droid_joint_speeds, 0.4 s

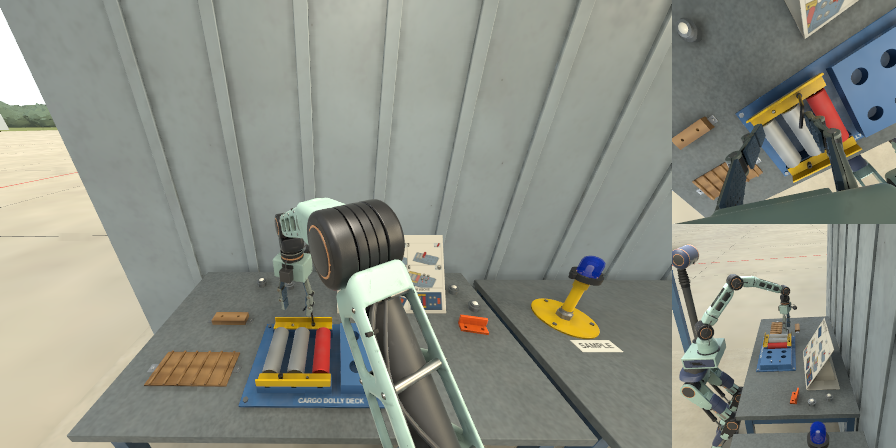R joints -29 37 -4 78 3 65 42, 548 258 142, 1 1 -100, -31 -95 -1, 70. Torso joints 302. Base. Camera 12 135 664, 91 0 -41, 0 -100 0

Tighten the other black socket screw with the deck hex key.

[0.16, -0.04, -0.02, 0.07, 0.01, -0.03, -0.19, 0.49, 0.000, 0.000, 0.000, 0.000]
